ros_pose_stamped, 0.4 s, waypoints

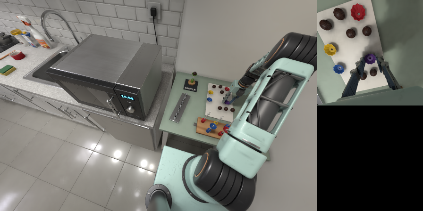R 582 -199 38, 0 -1 -100, -2 -100 1, 38. Camera -14 155 722, 51 15 -85, 29 -96 0
pose: {position: {x: 0.5817, y: -0.1990, z: 0.0384}, orientation: {x: 1.000, y: -0.010, z: 0.002, w: 0.003}}
gripper: {position: 0.0384}

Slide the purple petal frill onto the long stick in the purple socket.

pose: {position: {x: 0.4786, y: -0.2368, z: 0.1440}, orientation: {x: 0.996, y: -0.095, z: -0.002, w: 0.000}}
gripper: {position: 0.0359}
